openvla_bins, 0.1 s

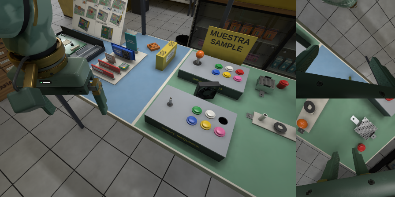R 543 -108 452, -1 62 78, -33 -74 59, 28. L -160 23 321, 0 63 78, -100 0 0, 110. Base. Camera 464, 0 -63 -77

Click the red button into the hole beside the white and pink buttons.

128 128 128 128 128 128 66 128 128 128 128 128 128 255 126 115 132
